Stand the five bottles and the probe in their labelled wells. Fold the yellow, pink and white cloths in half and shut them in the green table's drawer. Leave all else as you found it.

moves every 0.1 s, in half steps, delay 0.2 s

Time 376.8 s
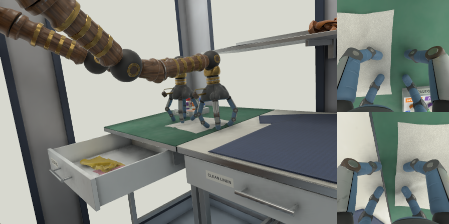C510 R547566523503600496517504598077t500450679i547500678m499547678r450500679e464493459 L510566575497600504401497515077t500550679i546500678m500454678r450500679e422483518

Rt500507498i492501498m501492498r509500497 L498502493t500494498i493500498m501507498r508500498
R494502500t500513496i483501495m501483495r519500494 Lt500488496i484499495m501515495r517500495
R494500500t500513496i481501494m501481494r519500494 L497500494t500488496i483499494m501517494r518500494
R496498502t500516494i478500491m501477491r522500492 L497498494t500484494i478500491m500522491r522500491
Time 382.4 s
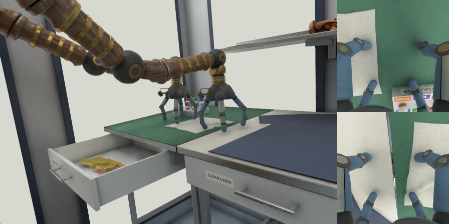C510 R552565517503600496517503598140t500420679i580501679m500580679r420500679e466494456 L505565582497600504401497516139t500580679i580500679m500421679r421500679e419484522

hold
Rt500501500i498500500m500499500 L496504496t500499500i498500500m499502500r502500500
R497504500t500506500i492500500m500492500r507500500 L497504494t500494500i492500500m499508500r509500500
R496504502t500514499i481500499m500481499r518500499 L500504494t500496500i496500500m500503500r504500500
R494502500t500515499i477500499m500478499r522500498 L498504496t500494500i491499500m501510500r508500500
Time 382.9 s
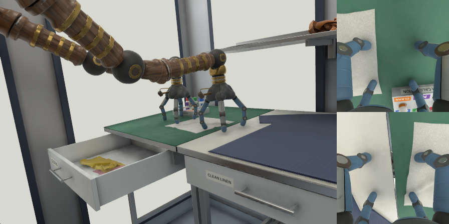C510 R552565517503600496517503598139t500421679i579500679m500579679r421500679e466494456 L505565582498600503401497516139t500579679i580500679m500421679r422500679e419484522

R496502499t500519497i471500496m501471496r526500496 L497504494t500486498i479499498m501522498r519500498
R496502499t500495501i508500501m501505501r492500501 Lt500485499i476499498m501525498r521500498
Rt500490501i516499501m500513501r485500501 L496502496t500483497i473501496m501527496r522500496
R496500499t500498501i510498502m500511502r493500501 L496502499t500505501i501502501m500492501r490500501
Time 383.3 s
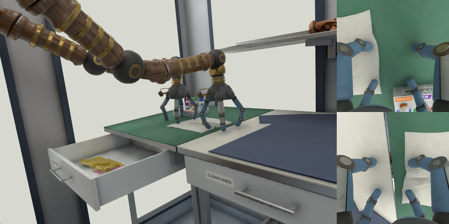C510 R551566518503600496517503598096t500441677i557502677m500556677r446500677e466494457 L506566581498600503401497516114t500566678i570498678m500433678r437500678e420484521

Rt500501500i508497501m500510501r497500500 L497500497t500511501i511503501m500483502r483500502
R494502500i503498501m500505501r500500501 L498498496t500503501i507501502m500491502r492500502
R494504500i503499500r498500500 L498502493t500501500i508501501m500492501r496500500
R493504502t500501500i499500500m500501500r501500500 L498502493t500499500r500500501
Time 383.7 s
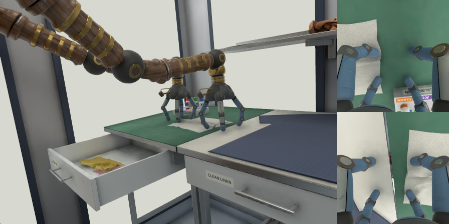C510 R551565518503600496517503598113t500434679i568500679m500566679r433500679e466494457 L506566581497600504401497516111t500568679i563500678m500437678r434500679e420484521

R493504502t500504499i496500499m500496499r506500499 L498502493i506500501m500493501r499500500
R493504502t500508499i490501499m501490499r511500499 L500502492t500498500i502499501m500498501r502500500
Rt500513498i482501497m502482497r518500497 Lt500497500i496499500m501504500r505500499
R496502502t500512498i482501497m502482497r516500497 L500504492t500493499i489499499m501511499r511500498
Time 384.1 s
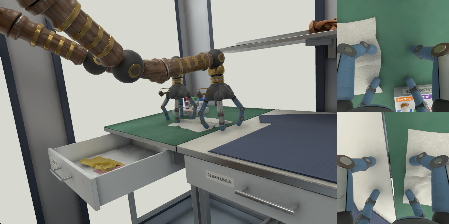C510 R551566519503600496517503598110t500436678i566499678m498565678r436500679e466494457 L506566580497600504401497516111t500566679i564501678m499435678r434500679e420484521

Rt500497501i503500501m501504501r495500501 Lt500487498i480498497m501520497r519500497
R497498500t500494502i508500503m501510503r491500502 L498502493t500487498i480498497m501520497r518500497
R494498500r491500502 Lt500502502i504499502m501495502r495500502
R493500502t500501500i504500502m500506502r499500501 L498498496t500505502i511500503m501489503r490500503
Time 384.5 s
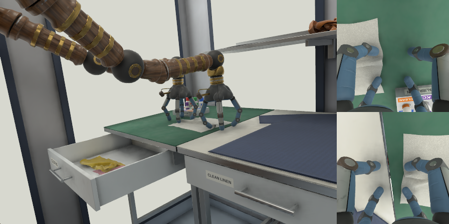C510 R551566519503600496517504598090t500443678i553500677m500552677r445500678e466494457 L506566579497600503401497516086t500555677i552501677m499449677r449500677e420484521

R493502502t500502500i504500502 L498498496m501487503
R494504503 L498502493i509500502m500491502
Ri504501501m500504502r501500500 Li508500501m500492501
Ri505502501 Li508500501m500492501
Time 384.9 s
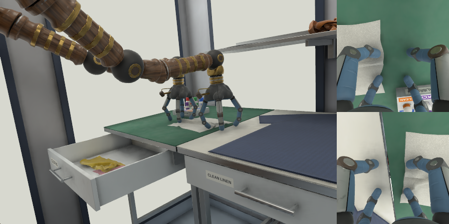C510 R550566520503600496517504598095t500442679i556499679m500557678r441500679e465493457 L507566579497600504401496516092t500558679i554500678m500446678r443500679e421483521

R494504500i506503501m501505502 Li508499501m501492501
hold
Rm501506501 Li507499501m501493502
hold
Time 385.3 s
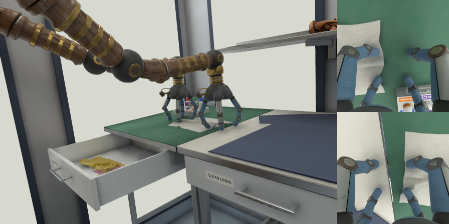C510 R550565520503600496517503598094t500442679i558500679m499556679r442500679e465494458 L507566579497600504401497516096t500558679i558500678m500442678r443500679e421483521

hold
Rm502507501
Li504500501
Rt500501500i499500500m501499500r503500500 Lt500499500i501500501m500499501r501500500
R494504503t500505499i493500498m501492498r508500498 L498504493t500496499i495500499m500506499r507500498
Rt500510497i485500496m501484496r515500496 L500504492t500498500i498500500m500502500r503500500
R493504502t500517495i475501493m501476493r523500493 L500504492
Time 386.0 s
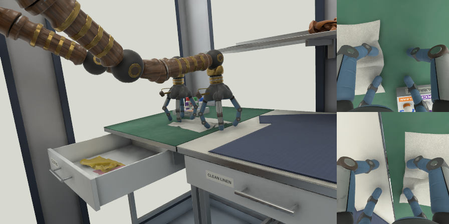C510 R550566520503600496517503598091t500444678i556499678m499555678r445500679e465493458 L507565579497600504401497516093t500556679i558501679m499444679r444500679e421484520

R494500500t500514496i479501494m500480494r519500494 L498504493t500494499i490498499m502509499r508500499
R496496502t500510498i487500497m500488497r512500497 L497504492t500485496i479498495m502521495r521500494
R496496502t500491505i514500506m500515506r486500506 L497504492t500483495i476498493m502524493r523500492
R494498503t500489505 L498500493t500482494i474499491m501526491r525500491
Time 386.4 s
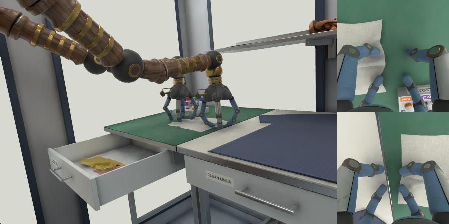C510 R549566521503600495517504598050t500461674i532500672m500531672r467500672e465493458 L508566578497600504401497516075t500548677i549501677m499453677r455500677e421483520

R494498503t500493504i513500505m500513505r488500505 L498496493t500491499i489500498m500511497r510500498
R493500502i507500503m500507503 L498496493t500511505i515500507m500482507r482500507
R493502502t500501500i502500501m500502501r501500500 L498498493t500513507i518500509m500480509r479500509
R493502502t500505498i496500499m501496499r507500498 L500498494t500509504
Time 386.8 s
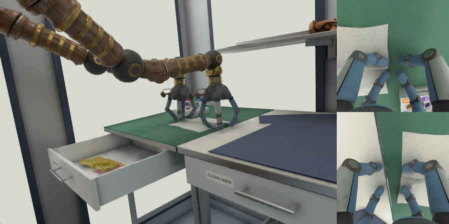C510 R549566521503600496517504598073t500452679i545500678m499545678r452500679e465493458 L508566577497600504401496516047t500536675i532500673m500470673r470500673e421484519

R494502503t500503500i500500501m501500501r502500500 L500500494t500500501i504500502m500495503r497500502
R494502503t500503499i498501500m501497500r504500499 L498502493i503499502m500496502
Rt500508497i490501497m501489497r511500496 L500502492i502499501m500497501r501500500
R494502503t500503500i500501501m502500501r502500500 L500502492t500495498i496499499m501503499r506500498
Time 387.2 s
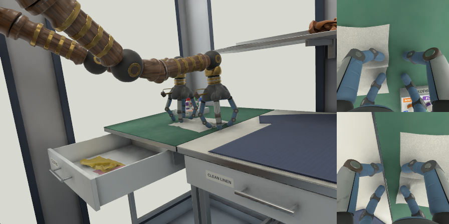C510 R548566522503600496517504598067t500455678i542499677m498542678r456500678e465493459 L509566576497600504401496516065t500544679i541501678m499460678r455500679e421483519

Rt500503499i496501499m501496499r504500499 L500502492t500490497i489499497m501510497r513500496
R496498502t500510497i486501495m501487495r514500495 L500502492t500485495i480499493m501519493r522500492
Rt500519493i475501489m501475489r526500489 L498500493t500484493i477499490m501523490r523500490
Ri479500491 L498496496t500506503i509500504m500491504r492500504
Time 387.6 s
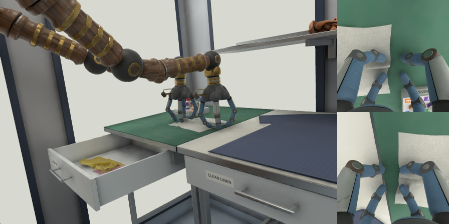C510 R547566523503600495517504598051t500463676i534500675m500534675r465500675e465493459 L509567575497600504401496516045t500534676i531500675m500469675r468500675e422483519

Rt500490505i515500507m500515507r486500507
hold
Li509500503m500491503
Li507500502m500493502
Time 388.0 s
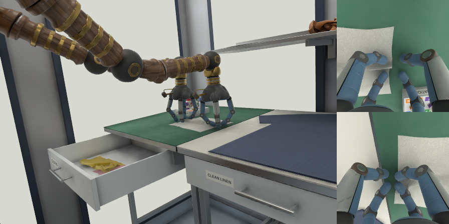C510 R547566523503600495517504598048t500464677i532500676m500532676r468500676e464493459 L509566575497600504401496516054t500539678i535500677m500465677r462500678e422483519

Ri505500502m500506502 Li507500502m500493502
Ri505500502m500506502 Li507500503m500493503
Ri506500502m500507502 Li507500503
Ri506500502m500507502 Li508500503m500493503
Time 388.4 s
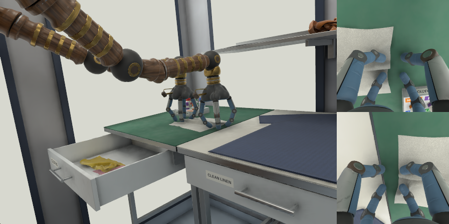C510 R547566523503600496517504598058t500460679i538500678m500538678r461500678e464493459 L509566575497600504401496516058t500540679i538500678m500462678r461500679e422483519

Ri506500502m500506502
Ri506500502m500506502
Ri506501503m500506503 Li504500501m500496502
Ri506501503 L497504494t500497499i497500499m500503499r505500498
Ri507501503 L498502493t500498500i499500501m500501501r502500500
L498502493t500498499i497500499m500503499r503500499
Rm499506502 L498502493t500493498i490499497m501510497r510500497
Ri507500502 Lt500499500i499499500m502501500r501500500
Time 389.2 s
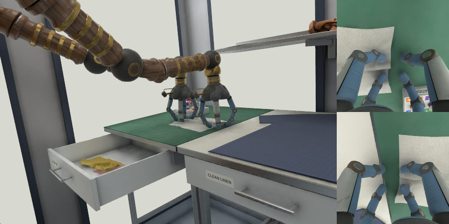C510 R548566523503600496517504598059t500460679i539500679m501539679r461500678e465493459 L510566574497600504401496516054t500538678i536501678m498464678r463500678e422483519

Rm498507502 Lt500496499i495499499m502505499r505500499
Lt500503501i504500502m501496502r496500502
Ri507500502 Lt500498499i497500499m501502499r504500499
L498500496t500501502i502500502m501497502r498500502
Ri507501502 Lt500499500i499500500m501501500r502500499
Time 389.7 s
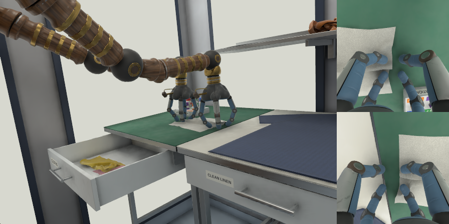C510 R548566523503600496517504598060t500460679i539500679m500540679r461500678e465493459 L510566574497600504401496516047t500535678i531500677m499468677r467500677e422483518

Lt500492497i489499496m501511496r512500495
Ri507501502 L497500494t500488495i484499493m501516494r517500492
Lt500484493i478500489m501522489r522500489
L498496496t500504503i509500505m500492505r491500505
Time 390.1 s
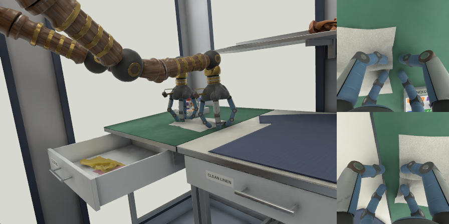C510 R548566523503600496517504598060t500460679i540500679m500540679r461500678e465493459 L510566574497600504401496516036t500529676i525500675m500474675r475500675e422483518

Ri507501502 Lt500505503i507500505m500493505r493500505
Lt500508505i515500508m500486508r486500508
Li504500502m500496502r496500502
Rm499506502 L497498497t500498499i497500499m500503499r503500499
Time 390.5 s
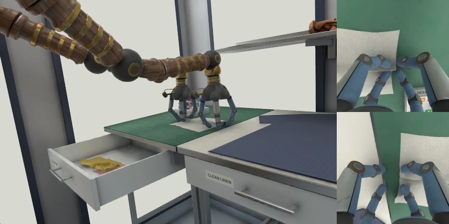C510 R548566523503600496517504598060t500460679i540500679m500540679r461500678e465493459 L510566573497600504401496516031t500527676i523500676m500476676r477500675e422483518

L498500496t500501501i503500502m500496502r497500502
Lt500497499i497500499m500503499r503500499
L498498496t500501501i502499502m500497502r498500502
Lt500499500i500499501m500500501r502500500
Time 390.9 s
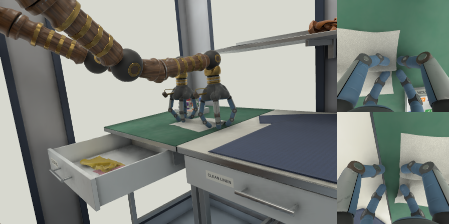C510 R548566523503600496517504598060t500460679i540500679m500540679r461500678e465493459 L511566573497600504401496516034t500528678i525501677m500475677r474500677e423482518

Lt500493497i490499495m501510496r511500495
Lt500486493i480499490m501519490r521500489
Rm499505502 Lt500487494i482500490m500518490r519500490
Lt500494498i492500496m500508496r508500496
